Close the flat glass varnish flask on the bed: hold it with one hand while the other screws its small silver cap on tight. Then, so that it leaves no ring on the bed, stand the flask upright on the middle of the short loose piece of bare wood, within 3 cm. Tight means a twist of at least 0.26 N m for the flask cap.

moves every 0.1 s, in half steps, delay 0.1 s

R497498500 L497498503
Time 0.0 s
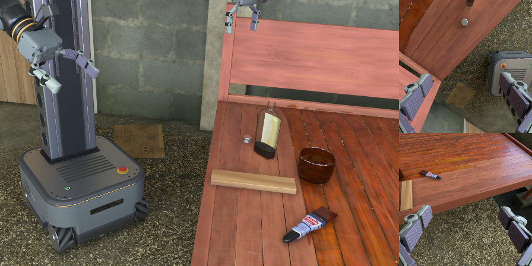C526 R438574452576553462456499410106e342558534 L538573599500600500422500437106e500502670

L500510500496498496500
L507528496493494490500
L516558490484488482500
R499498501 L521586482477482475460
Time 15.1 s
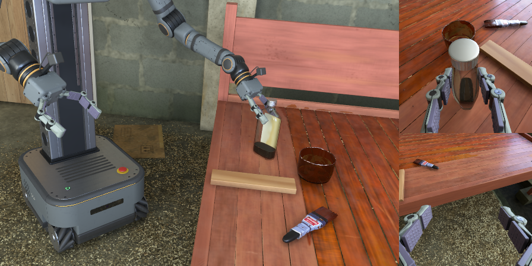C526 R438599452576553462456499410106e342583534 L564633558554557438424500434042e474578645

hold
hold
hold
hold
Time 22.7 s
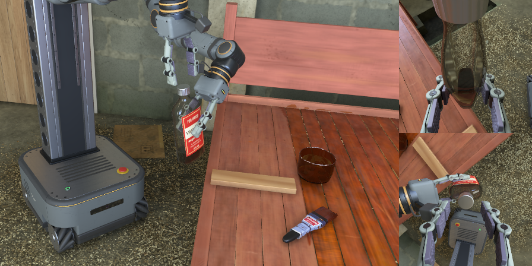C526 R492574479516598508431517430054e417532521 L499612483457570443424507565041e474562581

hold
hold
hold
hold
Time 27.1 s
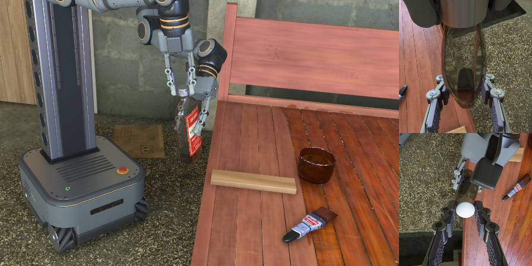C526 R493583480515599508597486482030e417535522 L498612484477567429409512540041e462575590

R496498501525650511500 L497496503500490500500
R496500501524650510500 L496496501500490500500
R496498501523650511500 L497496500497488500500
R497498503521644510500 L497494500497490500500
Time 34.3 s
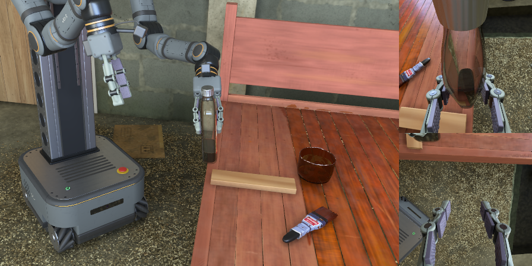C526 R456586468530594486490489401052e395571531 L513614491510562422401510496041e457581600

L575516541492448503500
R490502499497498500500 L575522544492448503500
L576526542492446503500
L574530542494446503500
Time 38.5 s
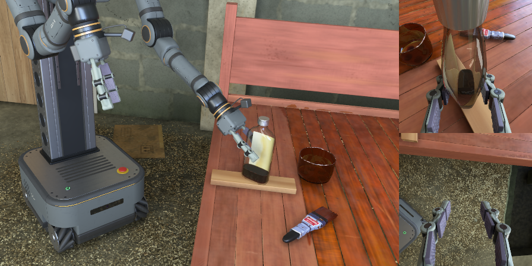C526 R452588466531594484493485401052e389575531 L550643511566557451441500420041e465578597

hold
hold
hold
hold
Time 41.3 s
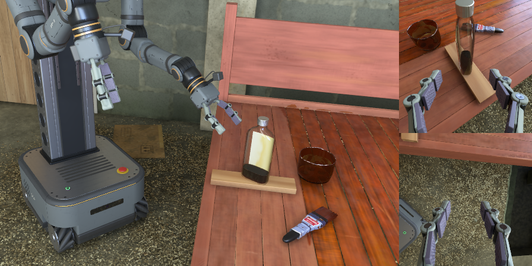C526 R452588466531594484493485401052e389575531 L529629527566558451441500420080e441588618

done
